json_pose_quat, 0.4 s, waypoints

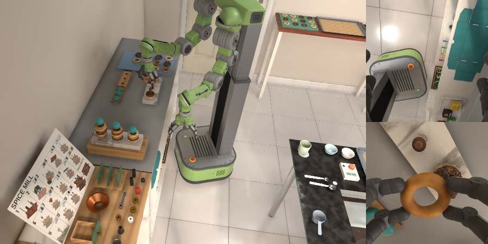R 479 23 124, 0 -1 -100, -63 77 0, 41, tips 19 -30 131, 18 27 130, -18 25 131, -18 -28 130. L 350 458 70, 0 0 -100, 97 -23 0, 126, tips 18 74 147, 18 -74 147, -18 -74 147, -18 74 147. Base. Camera 702 1594 1311, -21 -69 -70, -97 23 7
{"right": {"position": [0.479, 0.023, 0.124], "rotation": [0.002, 0.337, -0.942, 0.003], "gripper": 0.041, "thumb": [0.019, -0.030, 0.131], "index": [0.018, 0.027, 0.130], "middle": [-0.018, 0.025, 0.131], "ring": [-0.018, -0.028, 0.130]}, "left": {"position": [0.350, 0.458, 0.070], "rotation": [0.000, -0.784, -0.621, 0.001], "gripper": 0.126, "thumb": [0.018, 0.074, 0.147], "index": [0.018, -0.074, 0.147], "middle": [-0.018, -0.074, 0.147], "ring": [-0.018, 0.074, 0.147]}, "base": [0.000, 0.000, 0.000]}

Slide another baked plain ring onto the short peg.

{"right": {"position": [0.470, 0.064, 0.113], "rotation": [0.000, 0.350, -0.937, -0.001], "gripper": 0.026, "thumb": [0.019, -0.026, 0.129], "index": [0.018, 0.021, 0.129], "middle": [-0.018, 0.019, 0.129], "ring": [-0.018, -0.022, 0.128]}, "left": {"rotation": [0.001, -0.784, -0.621, 0.001]}}
